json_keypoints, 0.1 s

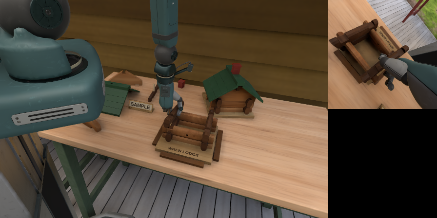R 406 202 911, 31 52 -80, -41 -68 -60, 0, tips 59 89 72, 22 52 78, 6 33 82. Base. Camera 132 -428 1375, 30 76 -57, 93 -35 2
{"arm": {"points": [368.1, 140.4, 1006.9, 409.9, 209.1, 917.2, 401.6, 195.5, 905.2], "thumb": [58.6, 89.3, 72.1], "index": [22.5, 52.2, 77.6], "middle": [5.6, 33.2, 82.1]}, "base": [0.0, 0.0, 0.000]}

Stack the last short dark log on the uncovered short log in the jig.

{"arm": {"points": [368.3, 140.5, 1007.0, 409.9, 209.2, 917.4, 401.7, 195.6, 905.3], "thumb": [50.0, 91.5, 70.5], "index": [22.9, 52.8, 77.7], "middle": [5.6, 33.1, 82.1]}}
